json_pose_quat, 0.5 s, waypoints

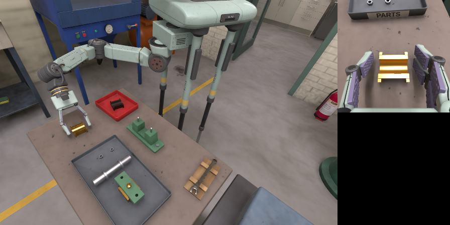R 723 208 33, -12 71 -69, 99 17 0, 72. Base. Camera 688 808 620, -42 -60 -69, -86 50 8
{"arm": {"position": [0.723, 0.208, 0.033], "rotation": [0.300, -0.594, -0.703, -0.251], "gripper": 0.072}, "base": [0.000, 0.000, 0.000]}

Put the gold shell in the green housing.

{"arm": {"position": [0.723, 0.208, 0.030], "rotation": [0.299, -0.594, -0.703, -0.252], "gripper": 0.044}}
